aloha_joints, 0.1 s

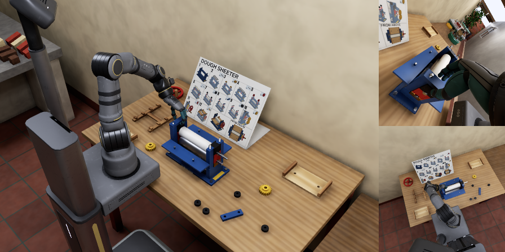R joints -61 9 -44 124 -34 67 124, 372 -8 989, -2 -4 -100, 1 -100 4, 34, tips 12 16 105, 18 63 106, 3 63 105. Torso joints 573. Base. Camera -495 -965 2015, 54 55 -64, 70 -71 -3
[-1.073, 0.152, -0.774, 2.171, -0.592, 1.169, 2.172, 0.42, 0.012, 0.016, 0.105, 0.018, 0.063, 0.106, 0.003, 0.063, 0.105, 0.573, 0.000, 0.000, 0.000]

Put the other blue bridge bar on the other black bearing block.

[-1.091, 0.049, -0.771, 2.128, -0.631, 1.297, 2.148, 0.43, 0.013, 0.015, 0.105, 0.018, 0.063, 0.106, 0.003, 0.063, 0.105, 0.573, 0.000, 0.000, 0.000]
